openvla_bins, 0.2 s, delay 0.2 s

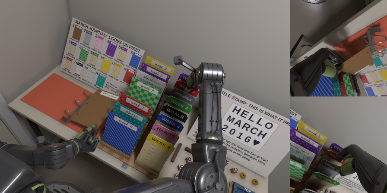R 172 -33 770, -25 56 79, 44 -66 61, 16, tips 15 31 124, 23 63 125, 7 62 125, -10 40 66, -21 39 59. L -215 132 798, 42 -64 64, 2 -70 -71, 0, tips 15 -40 124, 24 -51 125, 6 -50 125, -10 -43 56, -22 -42 51. Base. Camera 824, 19 -61 -77

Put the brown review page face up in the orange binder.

127 132 132 128 128 128 43 128 128 128 128 128 128 128 128 128 128 128 128 128 128 128 124 131 133 129 126 130 0 128 128 128 128 128 128 128 128 128 128 128 128 128 128 128 128 128 128
